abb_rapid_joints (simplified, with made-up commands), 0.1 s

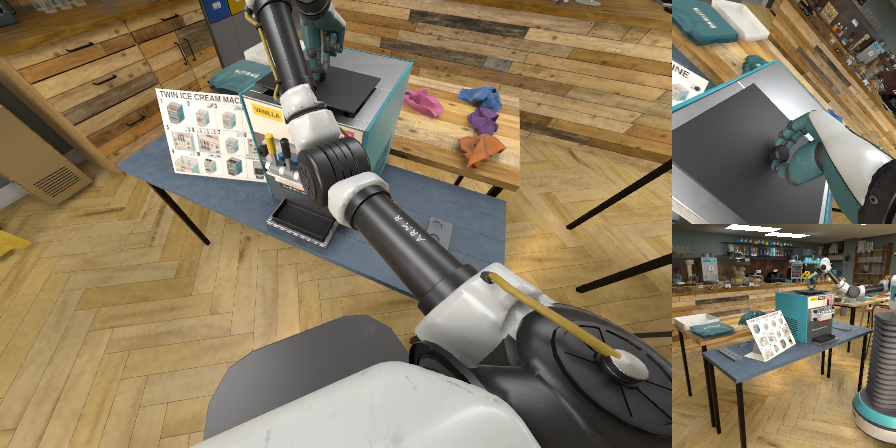R joints 80 -10 60 -29 -105 28, 668 -199 1153, 0 -2 -100, 82 -57 1, 19, tips 15 28 124, 25 62 125, 6 63 125, -10 43 56, -22 42 51. Torso joints 299. Base. Head -20 52. Camera 98 -28 1386, 52 -21 -83, -34 -94 2
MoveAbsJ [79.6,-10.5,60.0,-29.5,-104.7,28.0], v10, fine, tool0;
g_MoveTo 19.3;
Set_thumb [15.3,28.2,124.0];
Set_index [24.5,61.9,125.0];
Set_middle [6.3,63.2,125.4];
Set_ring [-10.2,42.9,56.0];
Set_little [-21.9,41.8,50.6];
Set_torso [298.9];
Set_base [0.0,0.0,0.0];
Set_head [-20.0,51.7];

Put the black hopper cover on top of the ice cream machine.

MoveAbsJ [78.7,-10.6,60.4,-30.1,-104.2,27.8], v40, fine, tool0;
g_MoveTo 4.4;
Set_thumb [18.2,56.5,113.0];
Set_index [21.7,47.6,119.4];
Set_middle [5.5,48.4,119.1];
Set_ring [-10.3,43.2,55.9];
Set_little [-21.2,41.0,51.1];
Set_base [0.0,-0.1,0.0];
